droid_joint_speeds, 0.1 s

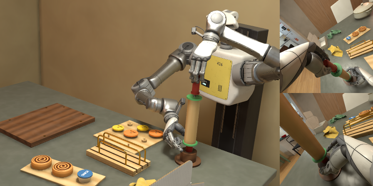R joints 66 8 -52 72 -133 36 -94, 622 327 65, -15 87 -47, 99 15 -4, 43, tips 12 9 134, 16 90 136, 7 47 80, -11 43 71. L joints 97 79 -59 112 80 -101 76, 618 344 360, 1 0 -100, -91 -42 -1, 21, tips 15 -31 134, 25 -69 135, 7 -69 135, -11 -63 132. Torso joints 518. Base. Camera 1722 1374 822, -59 -73 -34, -79 61 5

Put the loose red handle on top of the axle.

[0.00, -0.06, -0.01, -0.05, -0.05, -0.01, 0.03, 0.62, 0.000, 0.000, 0.000, 0.000, -0.020, 0.000, 0.000, 0.000, 0.000, 0.000, 0.000, 0.000, -0.06, 0.04, 0.00, 0.08, -0.02, 0.05, 0.04, 0.94, 0.000, 0.000, 0.000, 0.000, 0.000, 0.000, 0.000, 0.000, 0.000, 0.000, 0.000, 0.000, 0.000, 0.000, 0.000, 0.00]
